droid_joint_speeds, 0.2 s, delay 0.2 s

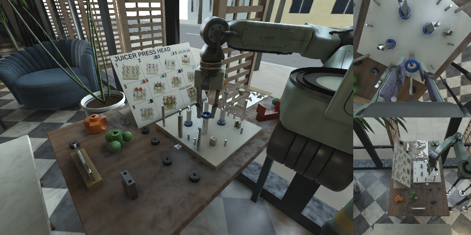R joints 88 102 -70 135 -67 95 -71, 526 -98 118, 0 0 -100, -86 -50 0, 31. Torso joints 612. Base. Camera 211 308 422, 64 -55 -54, -66 -75 -1

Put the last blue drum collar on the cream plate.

[0.00, -0.01, -0.02, 0.01, -0.02, -0.01, 0.00, 0.81, 0.000, 0.000, 0.000, 0.00]
